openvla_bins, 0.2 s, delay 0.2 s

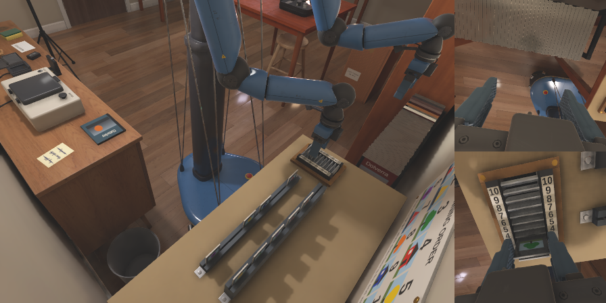R 317 -9 948, -5 68 74, -69 50 -51, 49. L 642 -224 984, -5 68 73, -69 50 -52, 94. Base. Camera 739, 5 -68 -73

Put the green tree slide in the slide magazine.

128 132 132 128 128 128 124 128 128 128 128 128 128 255 128 128 128
